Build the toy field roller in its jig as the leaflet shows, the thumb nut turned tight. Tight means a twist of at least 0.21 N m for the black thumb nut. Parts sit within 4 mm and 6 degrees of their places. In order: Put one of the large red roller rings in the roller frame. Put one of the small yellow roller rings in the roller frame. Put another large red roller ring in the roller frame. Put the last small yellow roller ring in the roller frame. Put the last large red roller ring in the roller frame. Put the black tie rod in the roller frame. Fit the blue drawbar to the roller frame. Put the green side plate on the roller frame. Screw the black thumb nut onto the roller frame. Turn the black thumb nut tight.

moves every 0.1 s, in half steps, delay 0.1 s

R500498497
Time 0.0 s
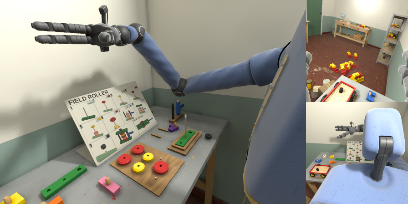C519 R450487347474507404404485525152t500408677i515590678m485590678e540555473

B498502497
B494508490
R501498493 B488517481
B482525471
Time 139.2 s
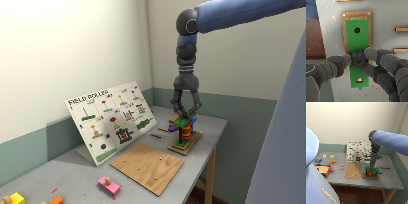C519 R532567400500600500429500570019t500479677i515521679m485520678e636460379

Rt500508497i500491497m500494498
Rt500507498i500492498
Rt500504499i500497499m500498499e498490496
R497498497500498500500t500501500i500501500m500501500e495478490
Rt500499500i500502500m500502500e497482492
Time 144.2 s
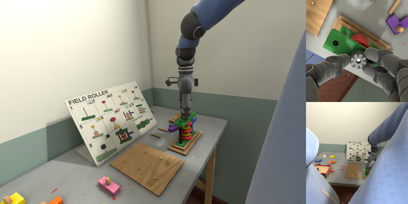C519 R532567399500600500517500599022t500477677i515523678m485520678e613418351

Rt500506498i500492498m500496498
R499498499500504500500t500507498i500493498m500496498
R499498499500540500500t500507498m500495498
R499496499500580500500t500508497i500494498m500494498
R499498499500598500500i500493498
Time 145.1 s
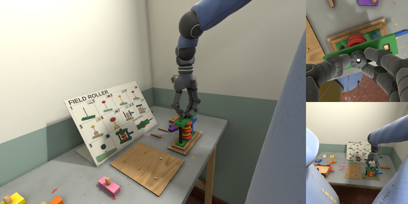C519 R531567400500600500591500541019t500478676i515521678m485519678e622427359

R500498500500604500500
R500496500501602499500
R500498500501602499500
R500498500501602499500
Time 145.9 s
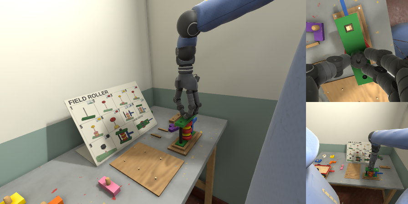C519 R532567400500600499544500410019t500479676i515521678m485519678e631444371

R501498499500598500500e512536519
R500498497500598500500
R500496497499598499500
R499496499500598497500
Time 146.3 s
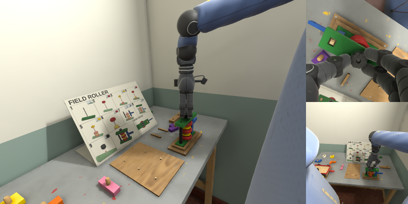C519 R532567400499600500472500404019t500479676i515521678m485519678e634451375

R500498497501598499500e505530513
R500498494500598500500
R501496496500596500500
R500498497500592500500
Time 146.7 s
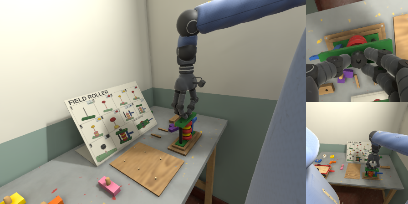C519 R532567400500600500414499448019t500479676i515521678m485519678e636459378

R497498497499588499500e497506503
R498498496499586499500e493482493
R498496496501586499500
R498496496501586499500
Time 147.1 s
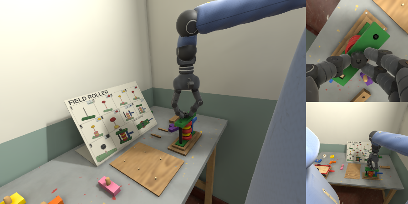C519 R532567400500600500401500513019t500479676i515521678m485519678e636460379

R500498497500588500500e500500500
R499498499500584500500e500484494
R498496496500552500500
R498496496500520500500
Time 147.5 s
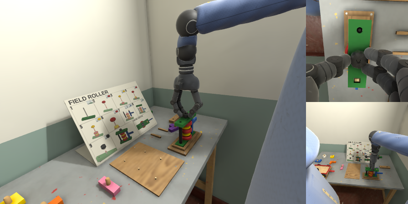C519 R532567400500600500426500568019t500479676i515521678m485519678e636460379

hold
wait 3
R497496497
hold
hold
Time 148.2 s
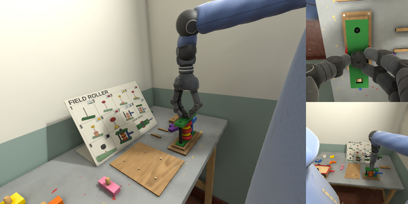C519 R532567399500600500429500570019t500479676i515521678m485519678e636461379

hold
R500496497500498500500t500506498i500495498m500495498e500488494
Rt500501500i500499500m500499500e498478490
Rt500499500i500501500m500501500
R499496499500496500500t500497500i500503500m500503500
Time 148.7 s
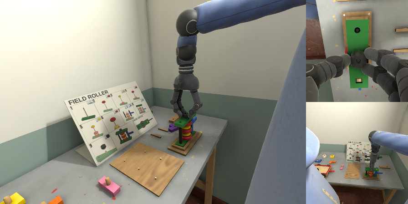C519 R532567399500600500428500570020t500478676i515522678m485519678e636458378

R497498500500484500500t500496500i500504500m500504500
R499498501500468500500t500494500i500506500m500508500
R500498500500442500500i500504500m500508500e498482493
R500498500500418500500m500505500
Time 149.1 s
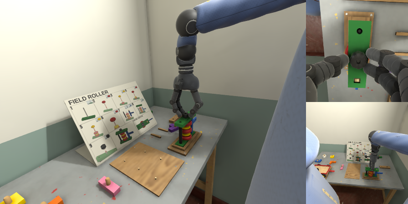C519 R532567400500600500420500560029t500473677i515526678m485524678e635456377

R499498499500404500500i500501500e491468486
R497498500500402500500
R497498500500400500500e489466482
R497498500499400501500
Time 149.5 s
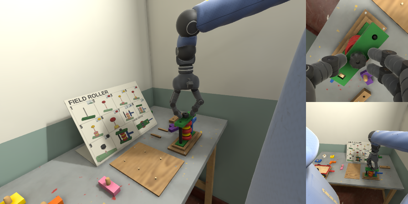C519 R532567400501600500400501497036t500471676i515528678m485529678e633449374

R499496499499400501500e488466481
R499496499500400500500
R499498499500398500500
R497498497500400500500e483466480
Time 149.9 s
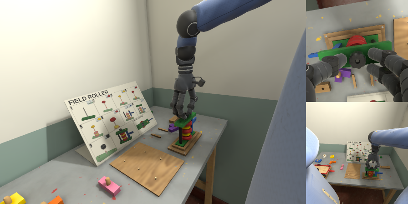C519 R531567400500600500430500429036t500471676i515528678m485529678e629441370

R497498497500400500500
R497498497500400500500e482464475
R499498499499400501500
R500498497499398501500e480464471
